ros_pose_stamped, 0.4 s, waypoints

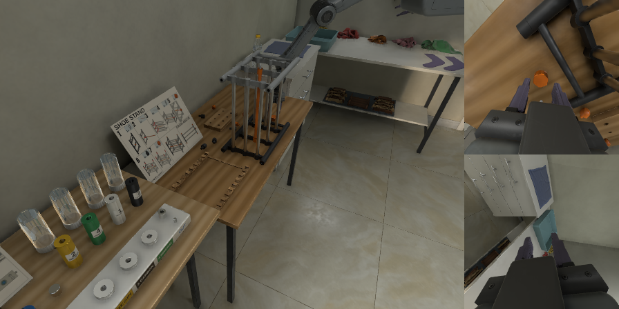R 520 -252 468, 67 55 -50, 37 34 87, 40. L 102 722 53, 0 0 -100, -9 100 0, 46. Base. Camera -1233 1276 862, 76 -18 -62, -22 -98 0
right_pose: {position: {x: 0.5203, y: -0.2517, z: 0.4677}, orientation: {x: 0.360, y: 0.787, z: 0.449, w: 0.221}}
right_gripper: {position: 0.0399}
left_pose: {position: {x: 0.1018, y: 0.7223, z: 0.0527}, orientation: {x: -0.044, y: 0.999, z: -0.001, w: 0.002}}
left_gripper: {position: 0.0464}
base: {forward: 0.0000, left: 0.0000, turn_left: 0.000}

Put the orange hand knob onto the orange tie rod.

right_pose: {position: {x: 0.5204, y: -0.2524, z: 0.4675}, orientation: {x: 0.360, y: 0.787, z: 0.449, w: 0.221}}
left_pose: {position: {x: 0.1015, y: 0.7206, z: 0.0187}, orientation: {x: -0.044, y: 0.999, z: 0.003, w: -0.001}}
base: {forward: 0.0003, left: -0.0005, turn_left: 0.000}
